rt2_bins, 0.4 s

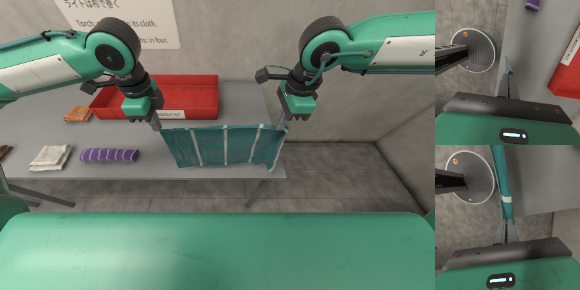R 423 -187 305, -1 1 -100, 100 0 -1, 3. L 419 180 305, 0 0 -100, 100 1 0, 1. Base. Head 0 55. Camera 127 0 627, 57 0 -82, 0 -100 0

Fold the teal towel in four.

0 128 128 128 128 128 128 246 128 128 128 128 128 128 255 128 128 128 128 128
